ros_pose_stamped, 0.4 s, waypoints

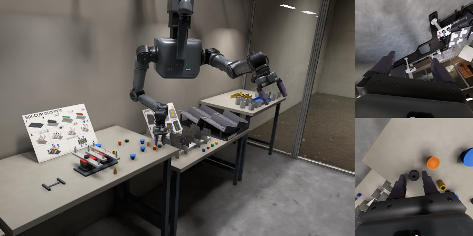R 204 -146 881, -1 0 -100, 15 -99 0, 43. L 807 308 1357, 43 37 -83, -9 93 36, 94. Base. Camera 1965 -464 1658, -92 23 -31, 22 97 5
right_pose: {position: {x: 0.2042, y: -0.1463, z: 0.8813}, orientation: {x: -0.997, y: -0.073, z: 0.002, w: 0.001}}
right_gripper: {position: 0.0430}
left_pose: {position: {x: 0.8069, y: 0.3075, z: 1.3570}, orientation: {x: -0.001, y: 0.956, z: 0.191, w: 0.225}}
left_gripper: {position: 0.0940}
base: {forward: 0.0000, left: 0.0000, turn_left: 0.000}

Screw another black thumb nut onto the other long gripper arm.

right_pose: {position: {x: 0.2042, y: -0.1472, z: 0.8675}, orientation: {x: -0.997, y: -0.073, z: 0.001, w: 0.001}}
left_pose: {position: {x: 0.8072, y: 0.3072, z: 1.3571}, orientation: {x: -0.001, y: 0.956, z: 0.191, w: 0.225}}
